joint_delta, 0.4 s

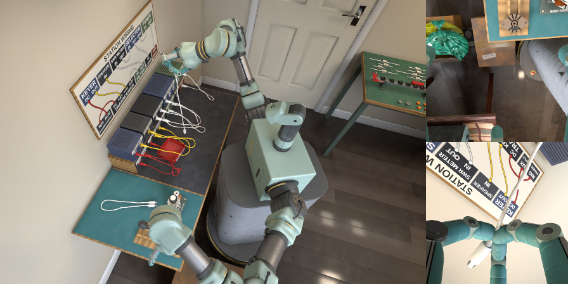R joints 158 46 -97 111 138 -131 21, 425 -292 573, 80 -29 -53, 25 96 -15, 0, tips 0 -11 133, 2 0 131, -5 5 131. L joints 120 49 -93 97 -118 136 -89, 458 281 310, 0 0 -100, 0 -100 0, 142, tips 0 82 147, 71 -41 147, -71 -41 147. Torso joints 262. Base. Camera 403 474 1190, -13 -55 -83, -99 15 5

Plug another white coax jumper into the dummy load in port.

R499499500499500500500500t500512491i485492487m512491489 L499501500500500499500500 B499500440
